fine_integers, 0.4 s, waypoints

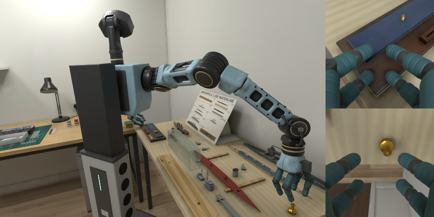R -21 -748 88, -8 -9 -99, 74 -67 0, 42, tips 19 -29 131, 19 29 131, -19 29 131, -19 -28 131. L 471 200 45, 13 -81 -57, -99 -15 0, 13, tips 19 15 131, 19 -15 131, -19 -15 131, -19 15 131. Base. Camera -670 -658 537, 83 48 -27, 49 -87 -6
-2097,-74791,8770,28272,12491,-1731,4191,1902,-2935,13084,1857,2876,13097,-1857,2871,13104,-1857,-2848,13122,47067,20044,4545,17838,-15339,9360,1332,1857,1465,13128,1857,-1487,13114,-1857,-1522,13119,-1857,1526,13088,0,0,0

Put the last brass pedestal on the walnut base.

-2262,-76953,2444,28231,12535,-1696,3754,1902,-2646,13116,1857,2745,13061,-1857,2739,13068,-1857,-2674,13086,46975,19938,4212,17823,-15312,9292,1350,1857,1465,13173,1857,-1462,13129,-1857,-1487,13168,-1857,1563,13176,-2,3,-1
